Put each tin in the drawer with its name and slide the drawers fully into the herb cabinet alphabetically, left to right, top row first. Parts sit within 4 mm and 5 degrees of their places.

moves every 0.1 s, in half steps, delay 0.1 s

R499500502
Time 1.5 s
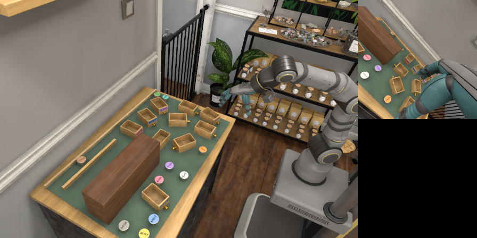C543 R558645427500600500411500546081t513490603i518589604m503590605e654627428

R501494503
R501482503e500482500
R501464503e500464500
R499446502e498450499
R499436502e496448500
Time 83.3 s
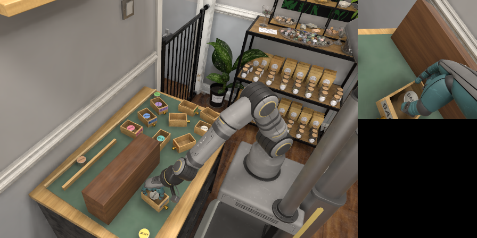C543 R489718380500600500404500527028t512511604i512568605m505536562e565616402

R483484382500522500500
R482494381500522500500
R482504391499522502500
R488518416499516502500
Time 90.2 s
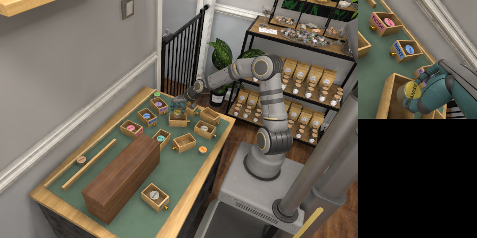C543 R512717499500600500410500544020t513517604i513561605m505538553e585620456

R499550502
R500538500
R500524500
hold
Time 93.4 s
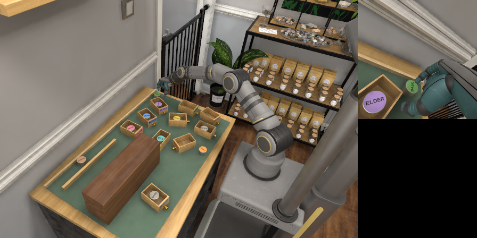C543 R489715541479598496439490579028t513511604i513567605m505537562e565643467

R472536551501518510500
R484548528501510506500
R492554512
R498552503
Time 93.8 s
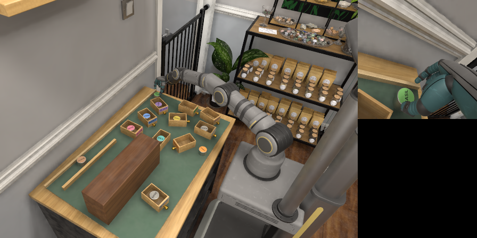C543 R484722549474597498448488584028t513511604i513567605m505537562e559663469

R500542500
R502526501
hold
hold
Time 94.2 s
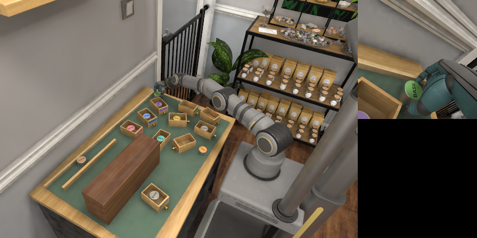C543 R484728549474597499448487584028t513511604i513567605m505537562e558668469

hold
Rt500503500i500497500
Rt500505500i500495500
Rt500505500
Rt500505500i500495500
Rt500501500i500497500
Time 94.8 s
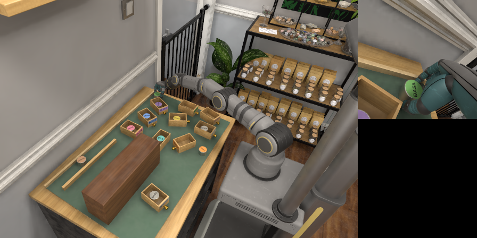C543 R484728550474597499448487584022t513515604i513563606m505537562e559668469

Rt500505499i500494499m500500499
Rt500511498i501488497m500500497
Rt501516497i502484496
R500498500m500500497
R500488500t501517496i502484496m500500497
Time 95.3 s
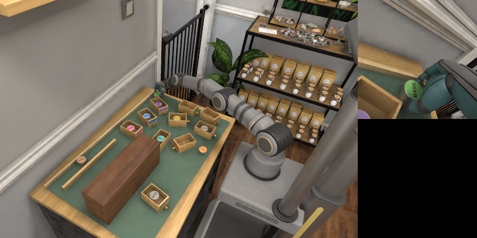C543 R484728550474597499448487584020t513516604i513561605m505537560e559668469

R504476498
R515458491m500500497
R533442483
R557438468500498500500
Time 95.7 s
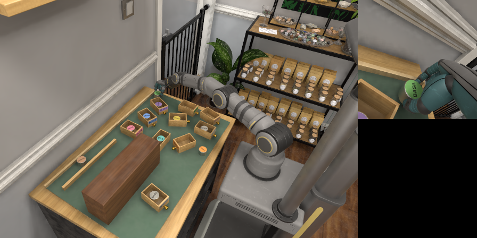C543 R485725549474597499448487584020t513516604i513561605m505537557e559663469

R579444456m500500498
R595460445500496500500
R605476437
R611486436500496500500m500501498
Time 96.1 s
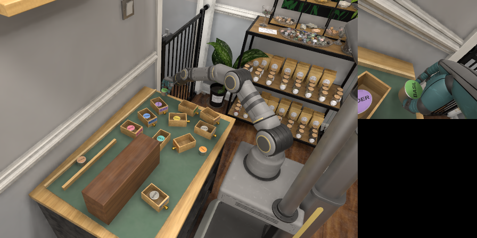C543 R496715543474596499447486584020t513517604i513561605m505537555e569640467

R610492433498496499500
R607498438498496499500
R596502443498496499500
R578506457
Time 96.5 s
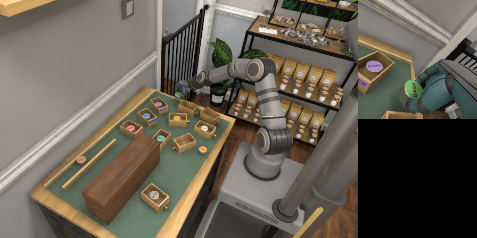C543 R515714531474596499446486583020t513517604i513561605m505538553e587627465

R554506468
R530504484499498502500
hold
hold
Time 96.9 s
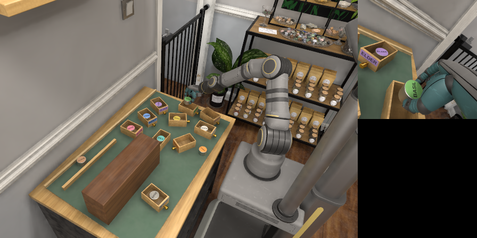C543 R526714525474596499445486582020t513517604i513561605m505538553e599624463

hold
hold
R499520502498500499500
R499540502
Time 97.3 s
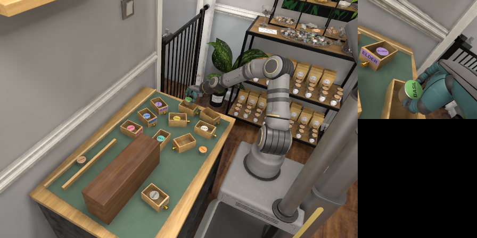C543 R526715525473596498444486582020t513517604i513561605m505538553e600625464

R497556501
R499558502
R500550500
R500536500501500498500
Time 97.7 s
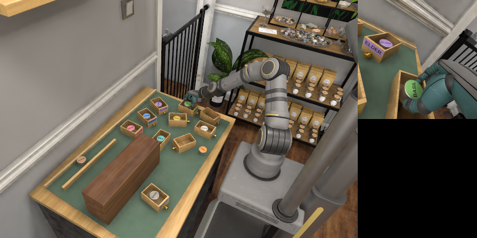C543 R526725525474596498444487582020t513517604i513561605m505538553e599630469

hold
R500508500
R500502500
hold
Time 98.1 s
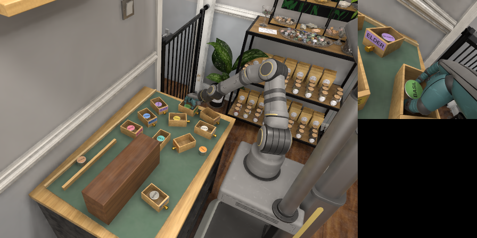C543 R526727525474597498444487582020t513517604i513561605m505538553e599632470

hold
Rt501508499i501492499
Rt500499500i500499500
Ri500501500
Rt500498500i500501500
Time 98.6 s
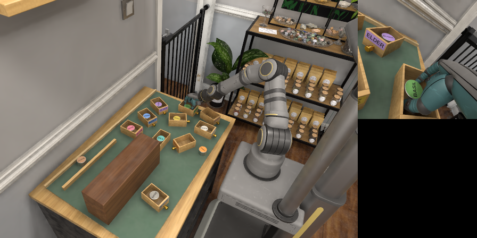C543 R526727525474597498444487582023t513515604i513563605m505538553e599632470

Rt500498500i500502500
Rt500497500i500502500
Ri500503500
Rm500499502
Rm500499506
Rm500498506
R500492500m500499506
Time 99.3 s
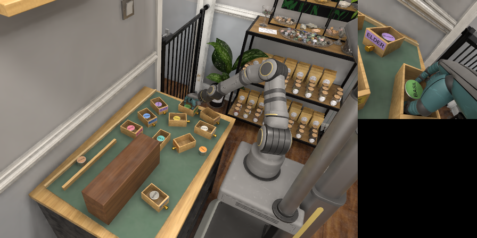C543 R526727525474597498444487582027t513512604i513566605m505537555e599632470

R500482500m500500503
R506464499498498499500m500501502
R518446495499492497500m500501502
R540438490502482494500
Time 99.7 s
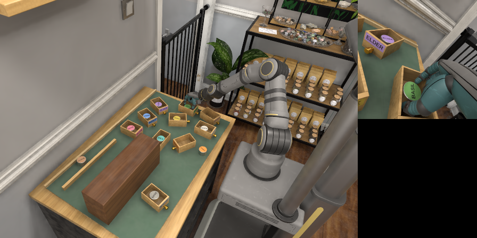C543 R527724525474597498444487582027t513512604i513566605m505536561e600628467

R566444483502472489500i500501500
R586462477503464488500
R597480475503458488500
R603492474504454486500
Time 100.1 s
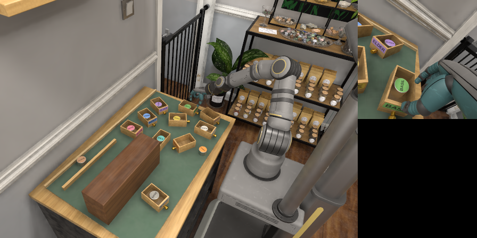C543 R536715522480598496432489573027t513512604i513567605m505537562e609625463

R607500471504454486500
R607502471505454484500
R606506469507454485500
R605506470509454487500
